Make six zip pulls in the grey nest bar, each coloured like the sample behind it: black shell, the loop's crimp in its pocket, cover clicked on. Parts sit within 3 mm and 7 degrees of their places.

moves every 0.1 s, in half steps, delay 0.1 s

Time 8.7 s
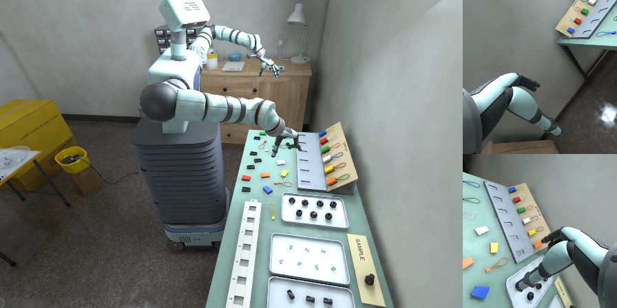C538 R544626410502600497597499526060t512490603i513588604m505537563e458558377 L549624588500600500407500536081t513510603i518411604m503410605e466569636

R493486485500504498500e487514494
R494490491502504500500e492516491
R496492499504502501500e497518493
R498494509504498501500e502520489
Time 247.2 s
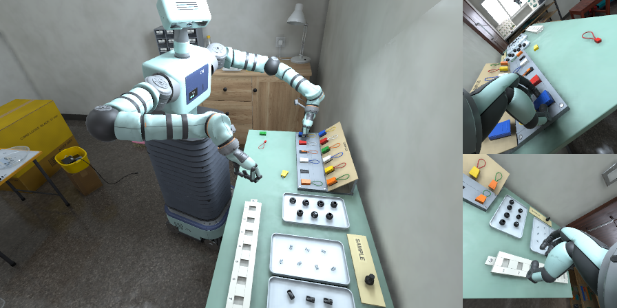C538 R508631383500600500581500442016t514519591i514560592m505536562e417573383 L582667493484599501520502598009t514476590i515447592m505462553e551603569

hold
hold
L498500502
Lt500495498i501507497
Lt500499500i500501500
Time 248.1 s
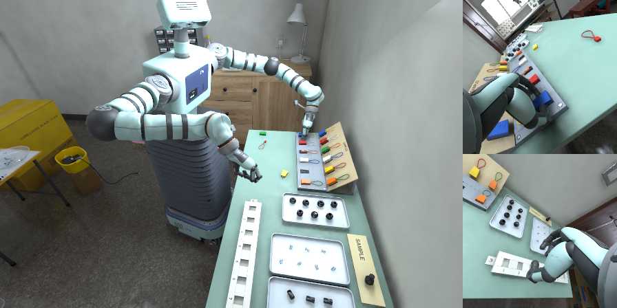C538 R508631383500600500581500442016t514519591i514560592m505536562e417573383 L582668493484599501520502598011t514477590i515446592m505462553e551604569

Lt499505500i499495500m500501503
Lt500502500m500500505
Lm500500505
Lm500500505
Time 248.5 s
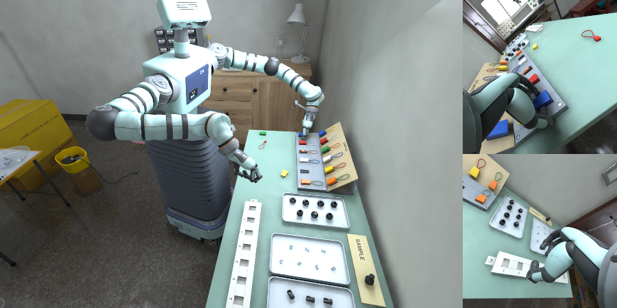C538 R508631383500600500581500442016t514519591i514560592m505536562e417573383 L582668493484599501520502598017t513481590i514441592m505463555e551604569

L498490502t501500500i500500499m500501504
L498478500m500501504
L498474500
L498482502e504488497
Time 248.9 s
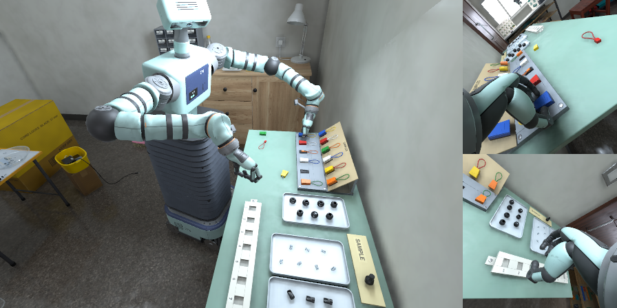C538 R508631383500600500581500442016t514519591i514560592m505536562e417573383 L582666493484599501519502598017t514481590i514440591m505463561e551603569

L498492502
hold
hold
hold
hold
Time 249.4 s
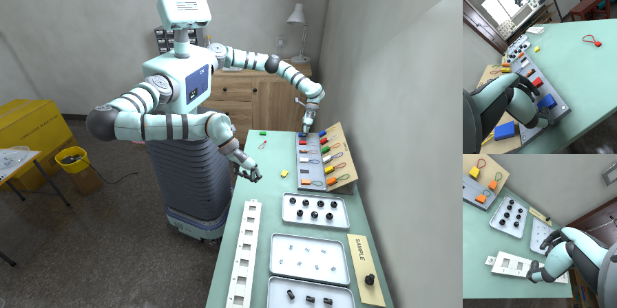C538 R508631383500600500581500442016t514519591i514560592m505536562e417573383 L582664493484599501520502598017t514481590i514440591m505463562e551601569

hold
Lt500495500i500505500
L500498502
hold
Li501505500
L498496502t501499500
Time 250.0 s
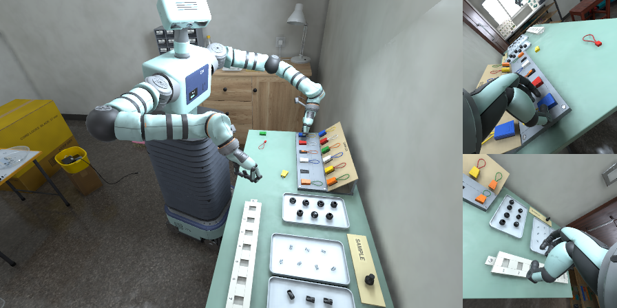C538 R508631383500600500581500442016t514519591i514560592m505536562e417573383 L582664493484599501520502598010t514477590i514445591m505463562e551601569

Lt501498500i501505500
Lt500497500i500505500
Lt500497500i500505500
Lt500497500i500505500
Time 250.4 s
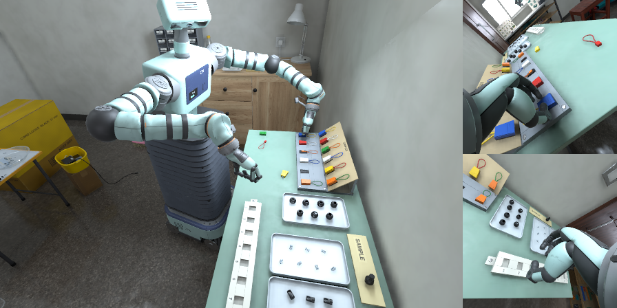C538 R508631383500600500581500442016t514519591i514560592m505536562e417573383 L582664493484599501520502598004t515474591i515451592m505463562e551601569

Lt500497500i501505500
L498498502t500497500i501505500
L498502502t500496500
L496504501t500496500
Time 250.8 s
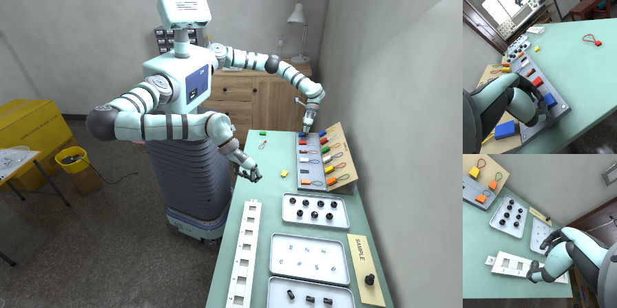C538 R508631383500600500581500442016t514519591i514560592m505536562e417573383 L582664493484599501520502598000t515471591i516456592m505463562e551601569

L496506501t500496500
L498512502t500496500
L498520502t500496500
L498530502
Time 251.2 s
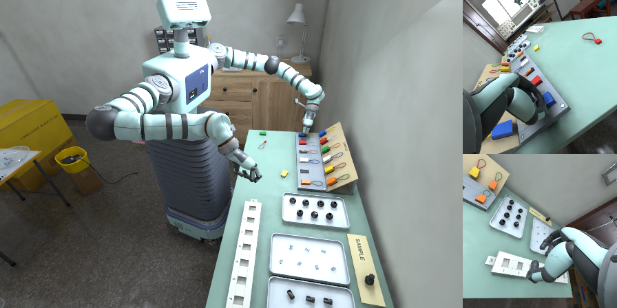C538 R508631383500600500581500442016t514519591i514560592m505536562e417573383 L582666493485599500520503598000t515466590i516457591m505463562e551603569

L498540502t500497499i500505498
L498540502t502487493i503513492m500500498
Lt504479486i505519484m500500497
Lt504477485i505520484
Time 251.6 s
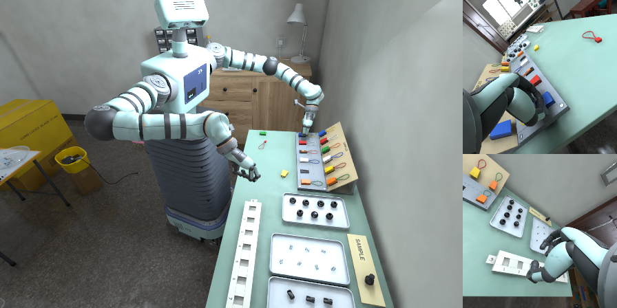C538 R507631383500600500581500442016t514519591i514560592m505536562e417573383 L582666493485599500519503598000t515467587i517458589m505463561e551604567

R506500501 L506502499500500500500m500500497
Lt504477486i505520485
L504506499498500502500t504477484i505520483m500500497
Lt504477483i505520482
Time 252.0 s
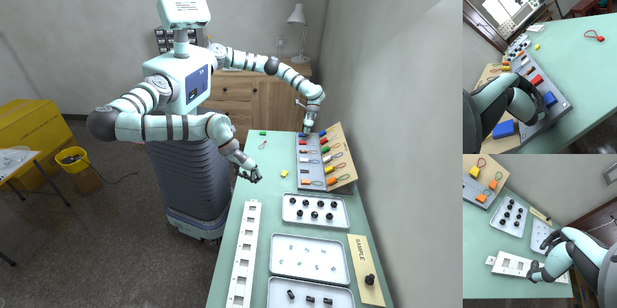C538 R508632383499600500581501442016t514519591i514560592m505536562e417574383 L583666492485599500519503598000t515466589i516459590m505463558e551604568

Lm500500497
L497504505t505476482
L497502505m500500498
Lt505477482m500499498
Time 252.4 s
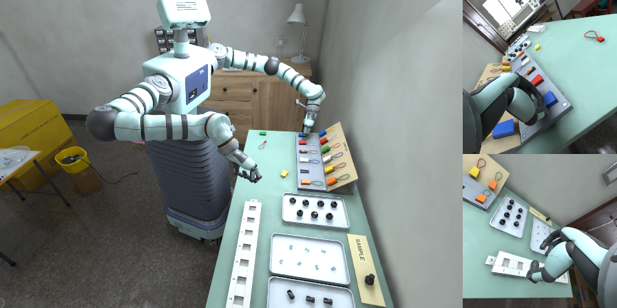C538 R508631383500600500581500442016t514519591i514560592m505536562e417573383 L583666492485599500519503598000t514466590i516459591m505463555e551604568

L496500503t505478481i506520481
L498498502i506519481
Lt504480483i505517483m500499498
R503496514t500502500i500499499 L498484502t503484486i504514486m500500499
R507496535500498500500t500503499i500496498m500500499 L496462503500498498500t501495495i501501495m500500502
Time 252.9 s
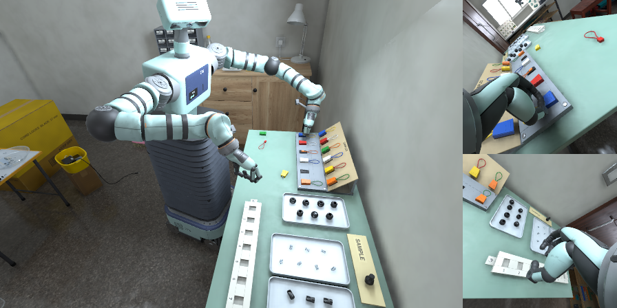C538 R508631383500600500581500442016t514519591i514560592m505536562e417573383 L583666493485599500519503598000t514466590i516458591m505462552e551603568

R514498562500494498500t500502500i500497500m500500501 L498436502500496498500t500512500i499485501m500503506
R519498586498492498500i500499500m500500501 L498414502499494496500t499519501i498479502m500503508
R523498597498492498500t500502500i500499500m500500498 L497400507499490494500i498482503m500500508e507436525
R524496601500492498500t500501500i500500501m500501500 L497396515501490496500t499509501i498491501m500499505
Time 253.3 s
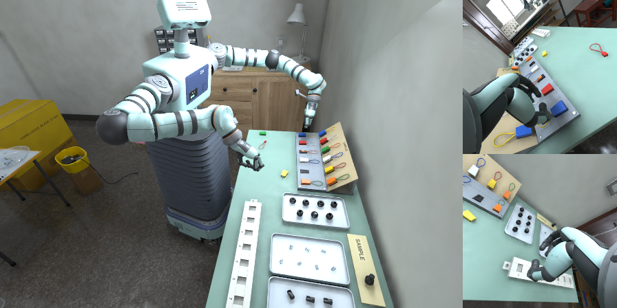C538 R512631398500600499584499445012t514522591i514557591m505536562e422576382 L583650493488599499516503599012t514478590i515442591m505465559e552596573

R524498603500492498500t500501499i500497499m500500499 L499410537501490496500i499498500
R524498603500492498500t500501500i500499500m500500501 L500432565501490496500i500501500
R524498603500490498500i500498499 L503454587499490496500t500499500
R524498603500490498500i500500501 L503474599499490496500
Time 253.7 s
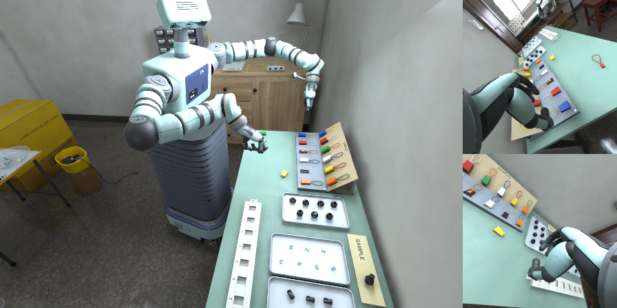C538 R518631420502600499587497450010t514523590i514556591m505536562e438582382 L583633503492600499507502600019t513483590i514438592m505464562e551583584

R524498603500492498500 L504488605501490496500i500501500
R524496603500492498500 L504496607503490495500e459480573
R524498601500492498500 L503498601501490496500e458478565
R521500600500492498500 L502498593501492496500t501499501i500501500
